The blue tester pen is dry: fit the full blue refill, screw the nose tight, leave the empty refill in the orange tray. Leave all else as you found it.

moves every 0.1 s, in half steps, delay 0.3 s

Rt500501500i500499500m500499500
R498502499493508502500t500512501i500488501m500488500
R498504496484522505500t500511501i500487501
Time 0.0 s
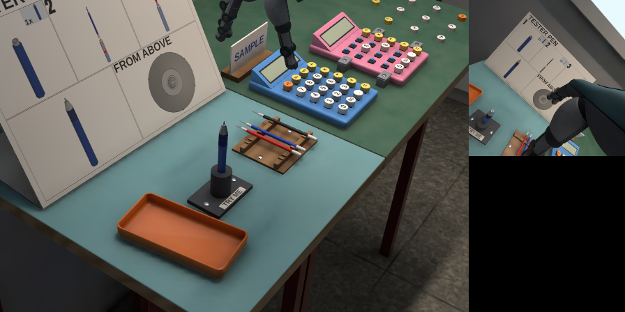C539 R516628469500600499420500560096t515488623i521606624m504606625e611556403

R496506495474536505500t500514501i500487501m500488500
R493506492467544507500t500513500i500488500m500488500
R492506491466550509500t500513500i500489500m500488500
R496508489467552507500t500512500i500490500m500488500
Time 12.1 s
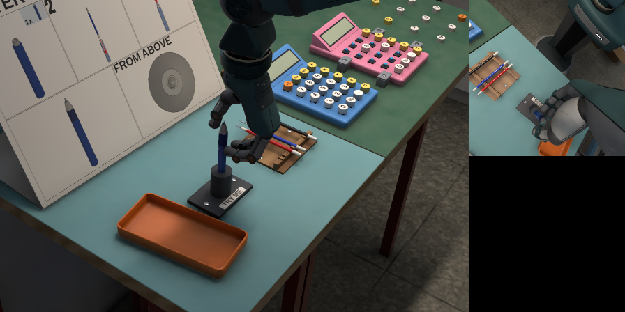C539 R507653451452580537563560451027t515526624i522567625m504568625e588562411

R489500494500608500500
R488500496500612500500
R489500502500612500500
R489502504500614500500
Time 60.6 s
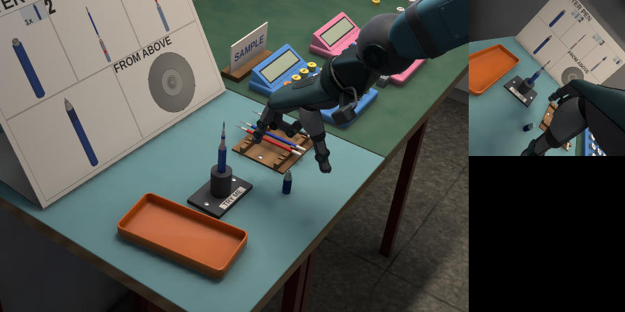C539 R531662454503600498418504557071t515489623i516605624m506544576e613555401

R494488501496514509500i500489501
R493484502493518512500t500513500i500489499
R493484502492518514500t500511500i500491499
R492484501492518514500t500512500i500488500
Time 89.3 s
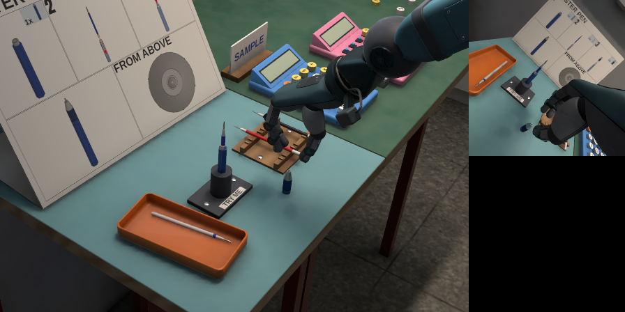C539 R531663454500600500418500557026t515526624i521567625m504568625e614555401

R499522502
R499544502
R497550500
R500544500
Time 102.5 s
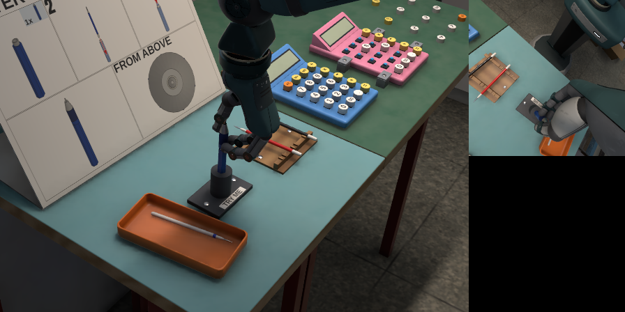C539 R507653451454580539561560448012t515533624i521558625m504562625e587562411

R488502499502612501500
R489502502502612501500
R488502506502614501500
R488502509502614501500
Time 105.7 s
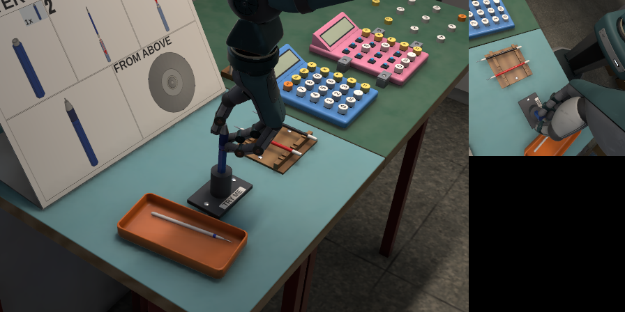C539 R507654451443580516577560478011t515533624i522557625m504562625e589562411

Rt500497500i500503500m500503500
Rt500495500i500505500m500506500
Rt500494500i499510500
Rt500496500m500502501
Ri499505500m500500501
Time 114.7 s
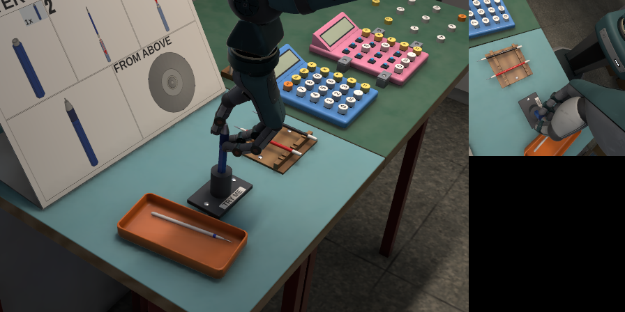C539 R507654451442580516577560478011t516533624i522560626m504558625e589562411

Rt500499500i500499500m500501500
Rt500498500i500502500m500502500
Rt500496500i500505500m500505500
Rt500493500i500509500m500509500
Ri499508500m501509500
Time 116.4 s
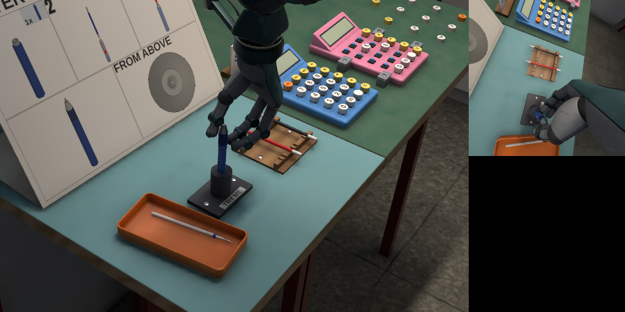C539 R506654452449580468568560543026t516526624i521568626m504567625e589562414

R489500502502388501500
R488500499500386500500
R490500497500386500500
R491500496500388500500
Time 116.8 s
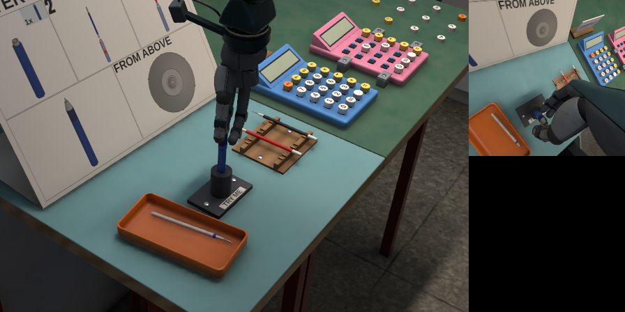C539 R506654452490580441514560579026t516526624i521568626m504567625e584565417

R492500491500388500500
R493500490500386500500
R496500489500386500500
R498498489500388500500
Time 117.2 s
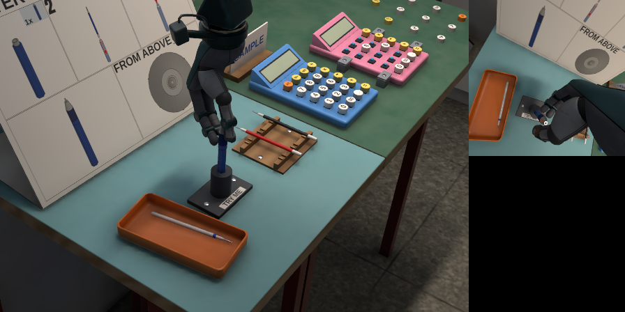C539 R506654452537580452451561563026t516526624i521568626m504567625e579569420

R500500487500388500500
R501500488500388500500
R504500491500386500500
R507500490500386500500
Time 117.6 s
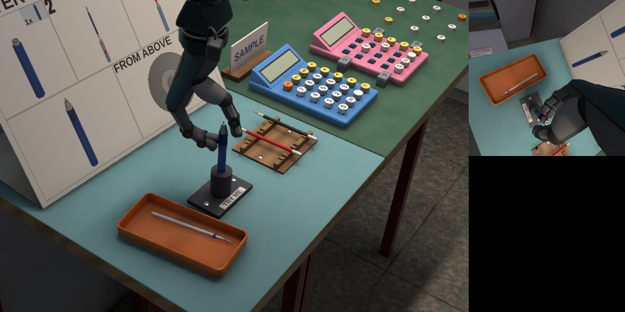C539 R505654451560580495421560506026t516526624i521568626m504567625e575571419

R509500492500388500500
R510500493500388500500
R512498497500388500500
R511500498500386500500
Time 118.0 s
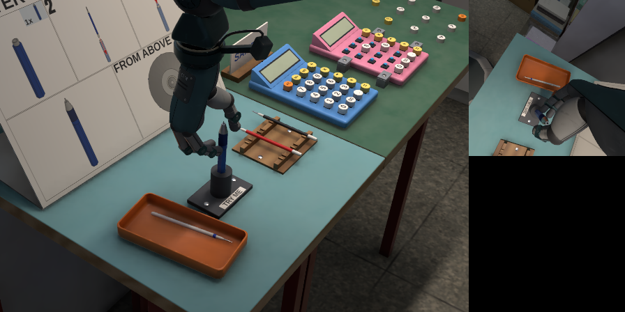C539 R506654450543580542442560445026t516526624i521568626m504567625e575570416

R512500501500386500500
R510500503501388498500
R511498506501394498500
R508500506501402498500
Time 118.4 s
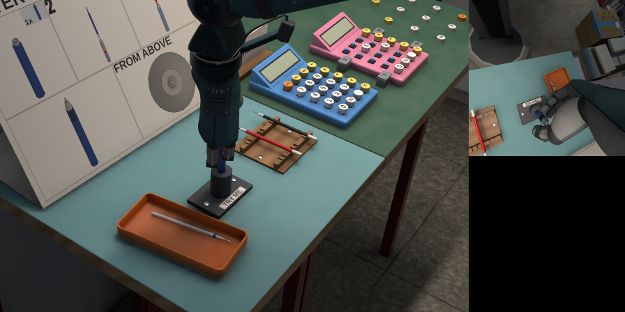C539 R506654450498580560502560420026t516526624i521568626m504567625e581566412

R505500506500418500500
R504500505500440500500
R502500504500464500500
hold
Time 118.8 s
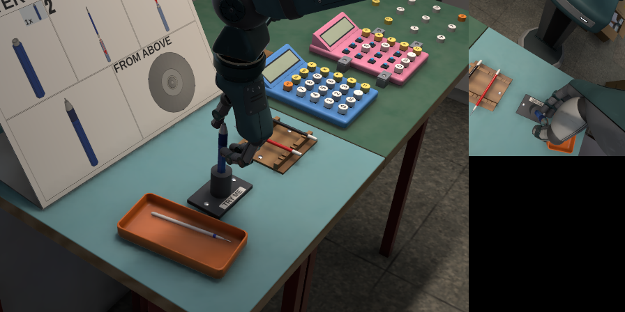C539 R507654451457580543556561444026t516526624i521568626m504567625e586563411

R500500500
hold
hold
Rt499504500i500493499m500495500
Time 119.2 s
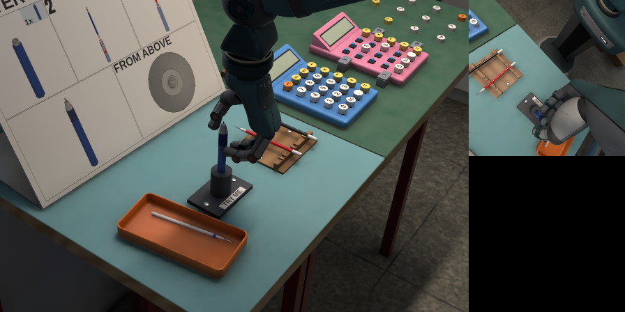C539 R507654451449580532567561457026t516526624i521568626m504567625e588562411

hold
Rt500504500i500494500m500495500
Rt500504500i500495500m500495500
Rt500504500i500496500m500495500
Rt500499500i500494500m500497500
Rt500505499i500497499m500498499
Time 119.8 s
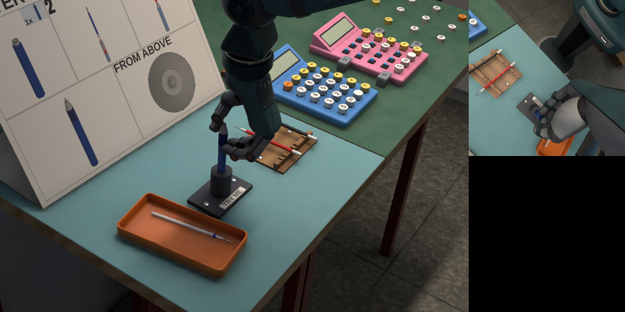C539 R507654451449580532567561457017t515530624i521561625m504563625e588562411

Rt501511497i500494498m500497498
Rt502516495i499493496m500496497
Rt501510497i499495498m500497498
R498500499500510500500t500508498
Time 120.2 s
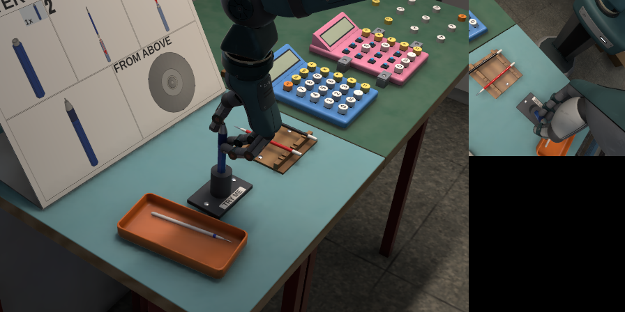C539 R507654451449580532567560457015t515530625i521559626m504560626e588562411

R497500498500526500500i500494498m501495498
R495500496500550500500t500508497i500492497
R494500495500574500500t500507498i500494498
R492500494500594500500
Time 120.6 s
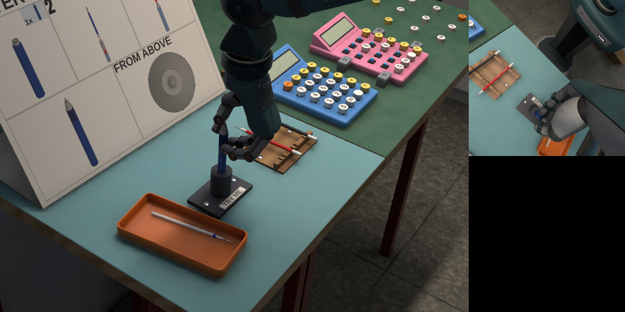C539 R507654451451580535565560454013t515533624i521559625m503561625e588562411

R491500496502606501500t501509497i499494498
R488500499502612501500t501511497i499493498
R487500500502612501500t501513496i499492497m500494497
R488502503502612501500m500495498
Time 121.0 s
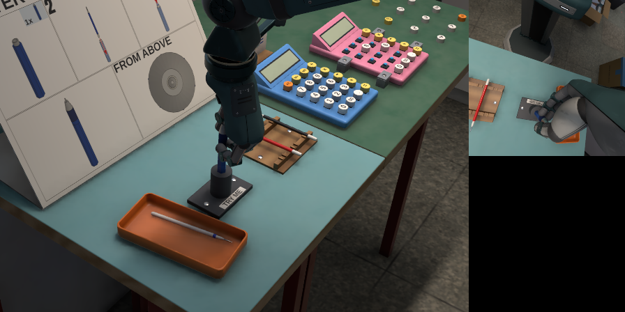C539 R507654450479580556530560425013t515532624i522558625m504561625e584564411

R488502506502614501500
R491500508500614500500
R492500511500612500500
R495500514502612501500
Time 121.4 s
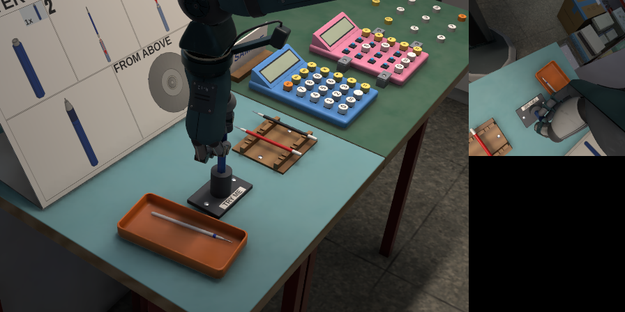C539 R506654450527580554465560428012t515532624i522558625m504561625e578567413

R498500513502614501500
R499502514500614500500
R504502515500614500500
R506500515500614500500
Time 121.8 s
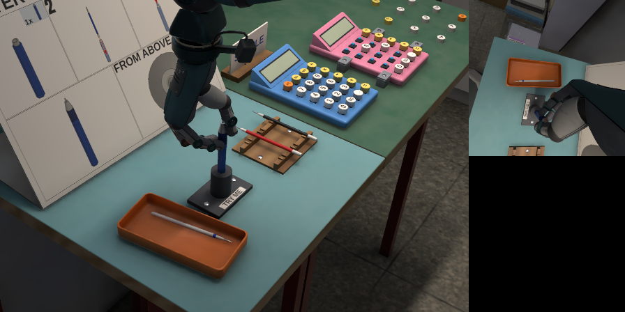C539 R505654451558580517423560478012t516533624i522558625m504561625e574571417

R509500512500612500500
R510500510498612499500
R513500510498614499500
R515502506498614499500
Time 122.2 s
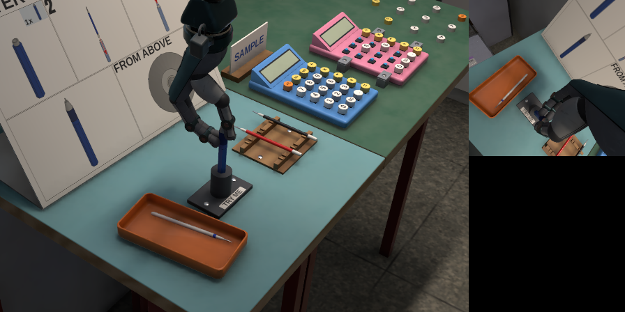C539 R505654451551580468432560542012t516533624i522558625m504561625e576571419

R515500504500612500500
R514500501498612499500
R514500498498614499500
R514500495498614499500t500510497i499493498
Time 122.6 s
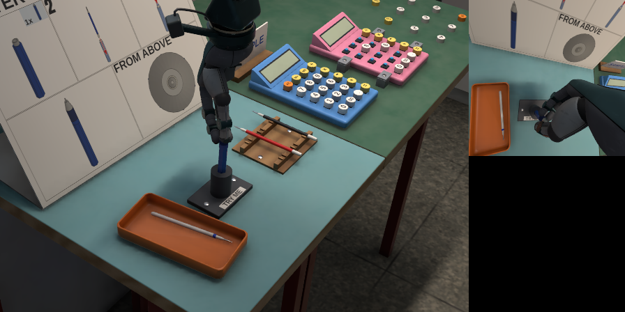C539 R505654452511580441485560579011t516533624i522558625m503561625e581568419

R513500492500612500500t500511496i499492497
R510500490498612499500m501495498
R508500489498612499500
R506500489498608499500
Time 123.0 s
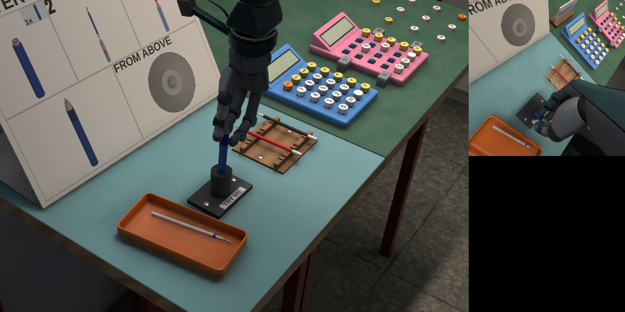C539 R506654452463580452548560564012t516533624i522558625m503561625e586564416

R503500490500600500500
R500500490500580500500t500507498i499496498m501496499
R498500493500558500500t500508498i499495498
R498500496500536500500t500507498
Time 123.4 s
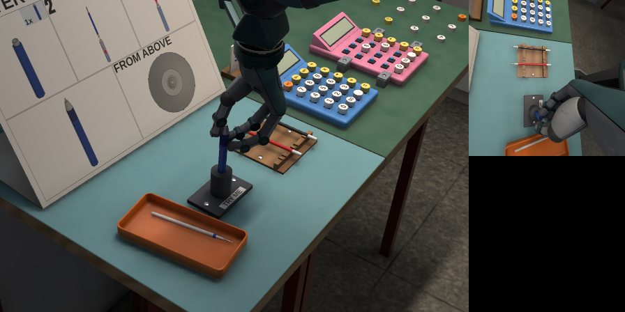C539 R507654452440580493580560509011t516533623i522558625m504561625e589562412

R498500499500516500500i499495499
R500500500
hold
hold
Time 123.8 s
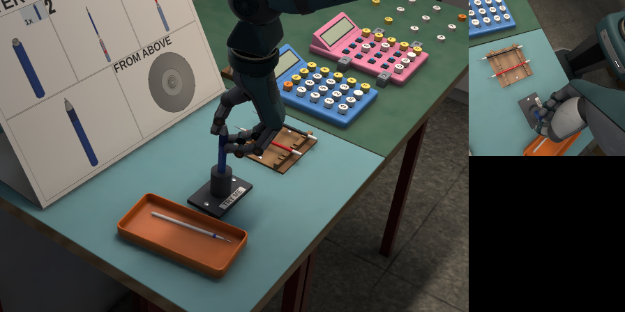C539 R507654451442580516577560479012t516532623i522558625m504561625e589562411

Rt500504499i499497499m500498499
Rt500501500i500501500m500501500
Rt500498500i500502500m500502500
Rt500496500i500505500m500505500
Rt500495500m500505500
hold
Rt500499500i500505500m500502500
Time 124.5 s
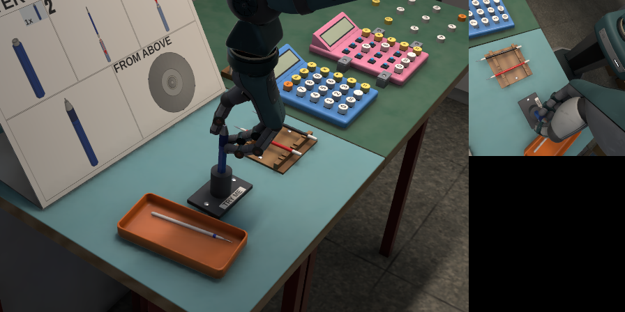C539 R507654451443580516577560478014t516532624i522559625m504562625e589562411

hold
R499500502500490500500t500500501
R500500503500472500500
R501500506500450500500t500499500
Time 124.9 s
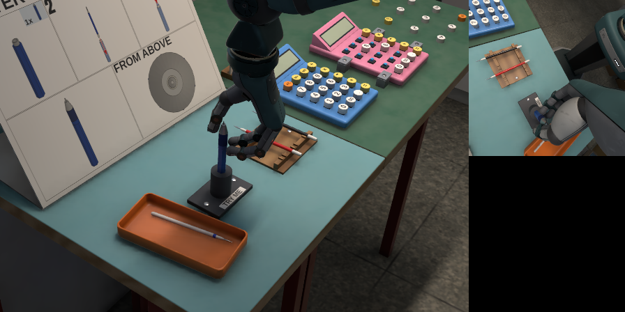C539 R507654451442580516577560479023t516527624i522564625m504567625e589562411

R498500509500426500500
R497500510500406500500
R494500511500396500500
R493498510502390501500
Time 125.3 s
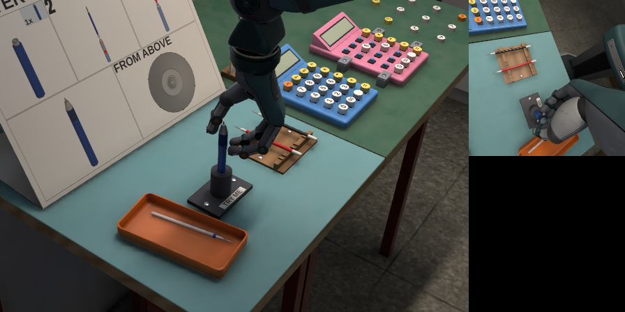C539 R507654451440580504580560494025t515527625i522567625m504567625e589562412

R491500508502388501500
R491500506500386500500
R489500502500386500500
R487500500500388500500
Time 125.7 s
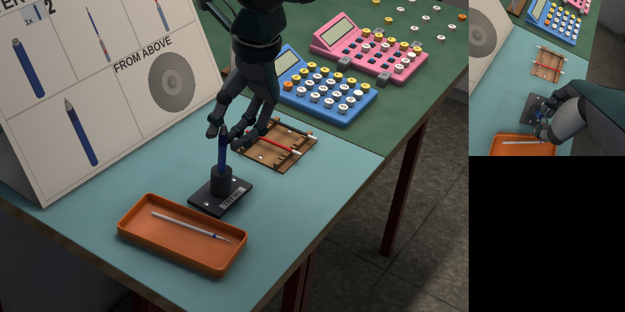C539 R506654452453580462563560550025t515526624i522567625m504567625e588563415

R488500499500388500500
R491500496500386500500
R492500494502386501500
R492500491502388501500
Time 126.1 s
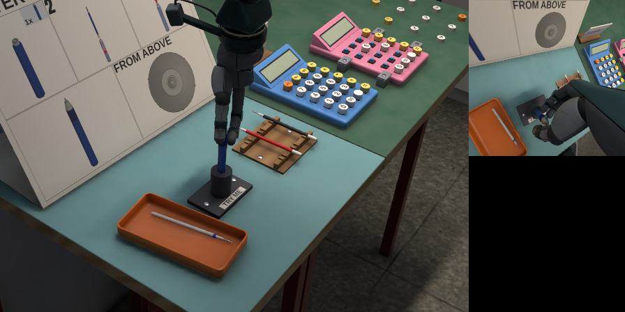C539 R505654452496580440506560579026t515526624i522567625m504567625e583566418

R493500490500388500500
R496500489500386500500
R498500489500386500500
R502500487500388500500
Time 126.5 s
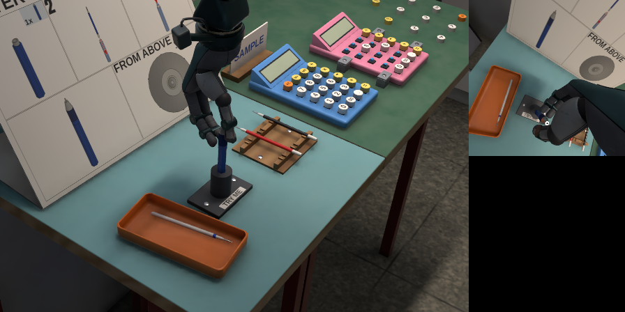C539 R505654451542580457445560557026t515526624i522567625m504567625e577570420

R504500488500388500500
R506500489500388500500
R508500493500388500500
R509500494500386500500
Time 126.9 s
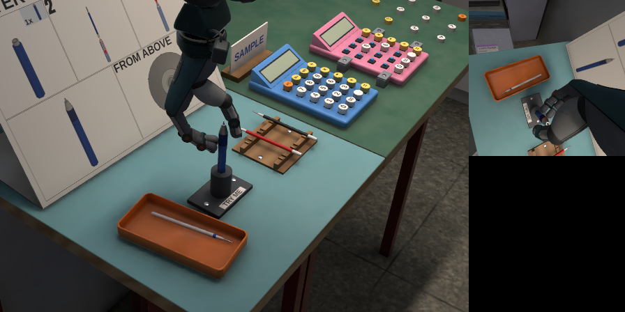C539 R505654450560580502420560497026t515526624i522567625m504567625e575571418

R512500494500386500500
R512498497500388500500
R513498500500388497500
R512500501500388497500
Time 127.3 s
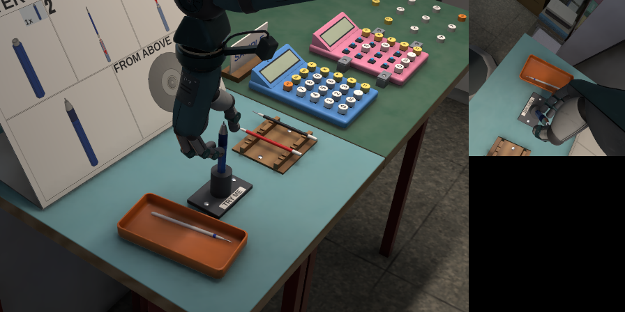C539 R506654450539580546448560439026t515526624i522567625m504567625e577569414

R509500504500386500500
R510500507500392500500
R510500507500402500500
R505500506500420500500
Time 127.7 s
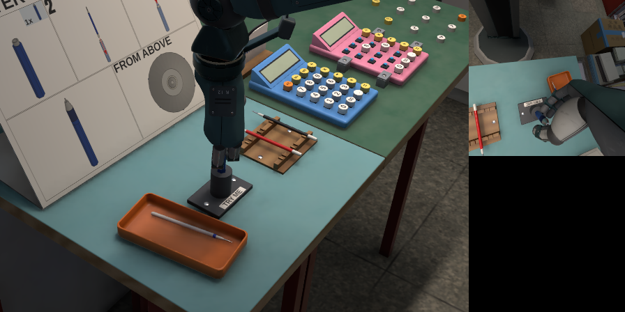C539 R507654450493580560510560421026t515526624i522567625m504567625e582565412

R504500505500442500500
R502500504500464500500
R499498502500484500500
hold
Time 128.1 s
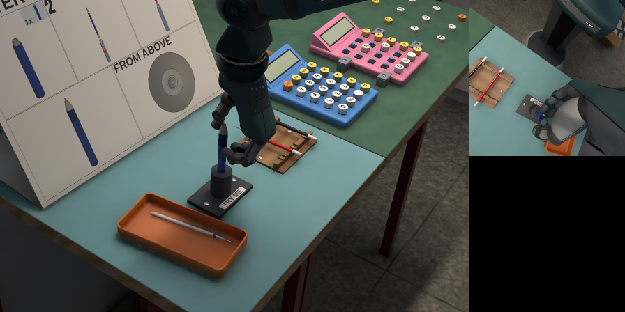C539 R507654451455580540559560447026t515526624i522567625m504567625e587563411

R500500500
hold
Rt500504500i499496500m500495500
hold
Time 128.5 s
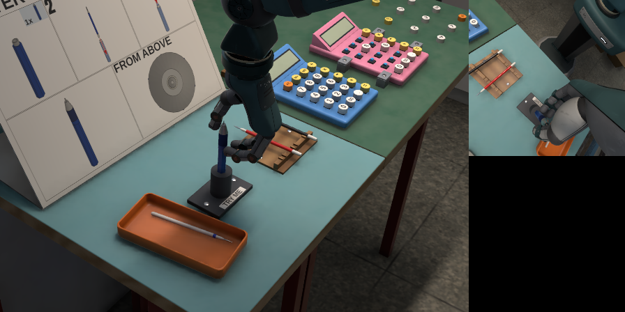C539 R507654451449580532568560457026t515526624i522567625m504567625e588562411

Rm500495500
Rt500503500i500496500m500495500
Rt499503500i500496500m500495500
Rt499500500i500496500m500499500
Rt499498500i500496500
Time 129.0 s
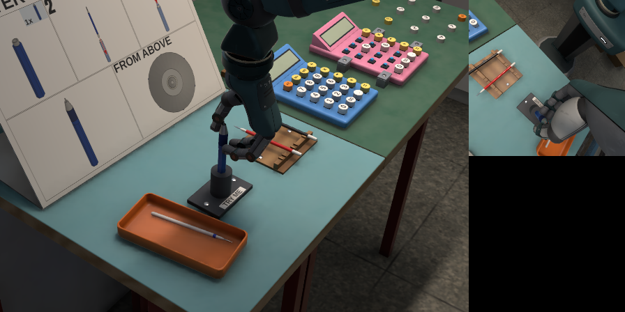C539 R507654451449580532567560457018t516530624i521563625m504562625e588562411

Ri500496500
Rt500505499i500498499m501497499
Rt501514497i500494497m501494498
hold
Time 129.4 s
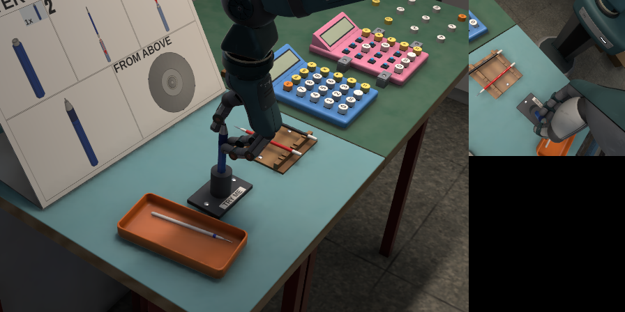C539 R507654451449580532567560457016t515529624i521559625m504561626e588562411

Rt501514496i500493497m500493497
R497500500500510500500t501514496i499492497m500492497
R498500499500526500500
R496502495500548500500t501515495i499491497m501491496
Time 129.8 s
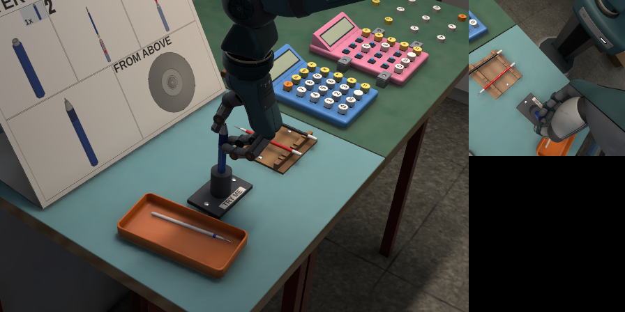C539 R507654451449580532568560457013t516532624i521558625m504561626e588562411

R495502494502570501500t501518494i499490497
R492502494502588501500t502520493i499489496
R490502497502600501500
R488502499500606500500
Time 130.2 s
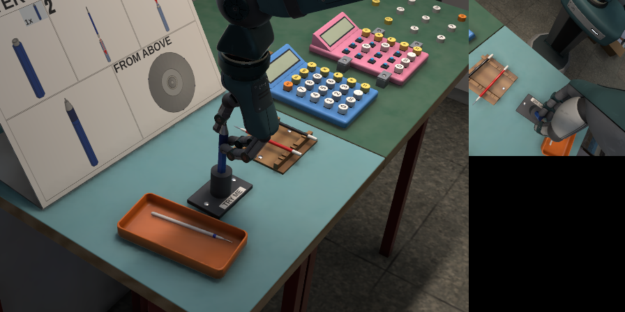C539 R507654451457580541559560445012t516532624i521557624m503561626e587563411

R488502499502608501500
R489502502502610501500
R489502504502610501500
R490502507502610501500
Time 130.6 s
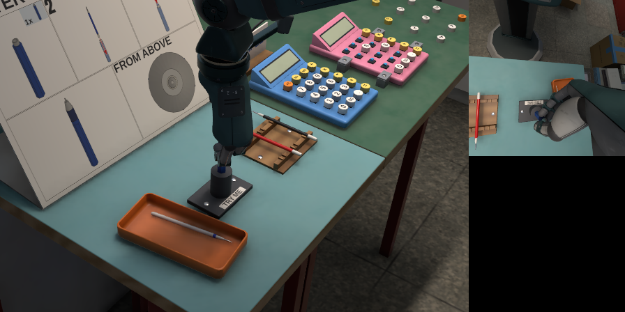C539 R507654450494580560510560420011t517533624i521557625m504561626e582565412

R492500511502608501500
R492502514500608500500
R494502515500610500500
R497502518500610500500
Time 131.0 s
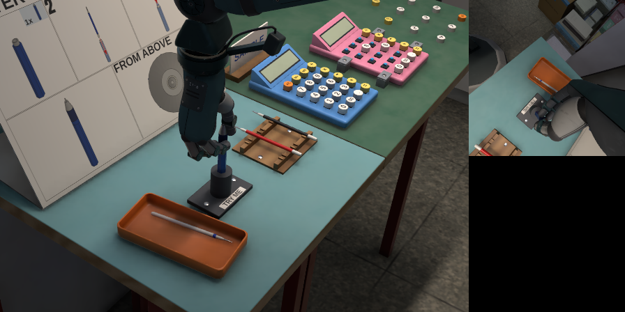C539 R506654450539580546450560438010t516534624i521555624m504562625e576569414

R501502518500610500500t498510496i500499500
R504502518500604500500t497503499i500501501m500493498
R508502516500594500500t497498500i500504501m500494498
R510502513500576500500t496496501i500505501m500496499
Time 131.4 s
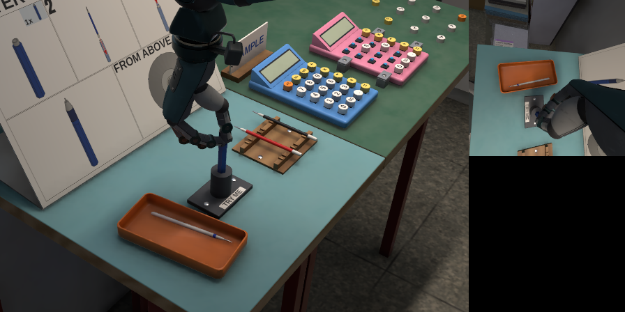C539 R505654450560580505421560493000t519542622i520550622m505562625e574571418

R511502508498556499500
R511502506498534499500
R509500504498516499500
hold
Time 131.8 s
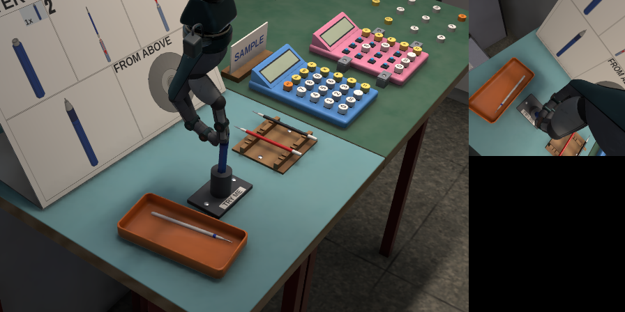C539 R504654451550580467434560545004t519538622i520554623m505561625e576570420

hold
hold
Rt496498500i500502501m499498499
Rt496495500i501506501m499501499
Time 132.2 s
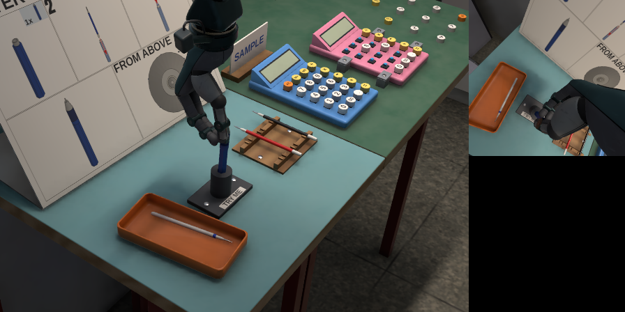C539 R504654451544580459442560555007t519536623i520556624m505561626e577570420

Rt496492501i501508501m500504499
Rt495492501i500507501m500504500
Rt496494501
R500502500t499498500
hold
R500500500500498500500
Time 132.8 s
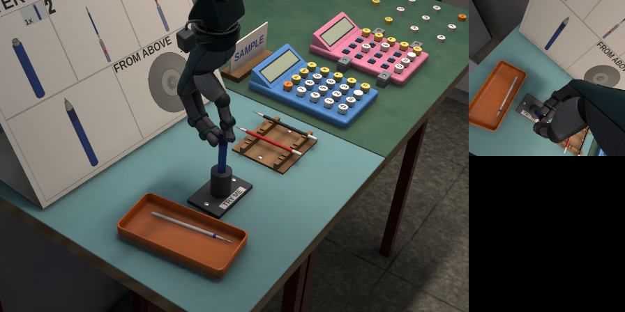C539 R505654451544580459442560555019t516530624i521564625m504565625e577570420

R500500500500488500500
R500500497500478500500
R500500497500476500500
R500498500500478500500
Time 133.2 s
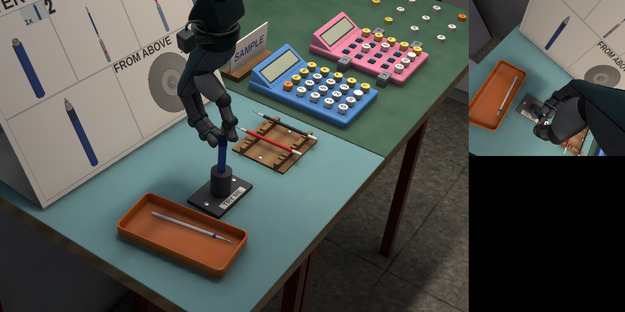C539 R505654451544580459442561554023t515528624i521565625m504566625e577570420

R500498500500486500500
R500500500
hold
hold
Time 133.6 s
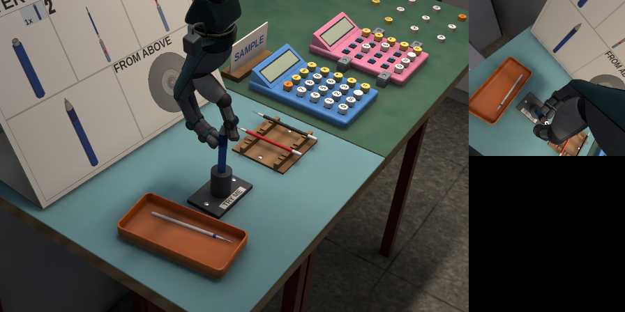C539 R505654451550580466434561544022t515528624i521565625m504566625e576570420

Rt500504500i500495500m500495500
hold
Ri500494500m500495500
Rt500499501i500499500m500495500
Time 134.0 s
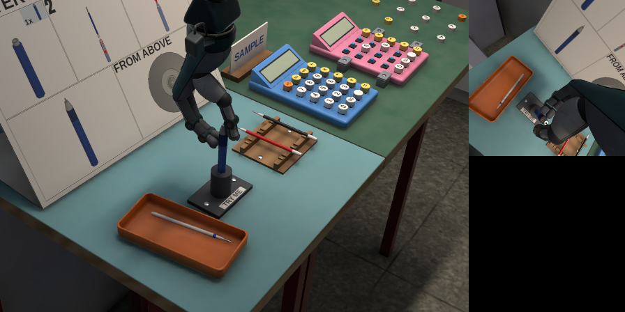C539 R505654451551580468433561543022t515528624i521565625m504566625e576571420

Rm500495500
Rt500499500m500495500
Rm500495500
Rm500494500
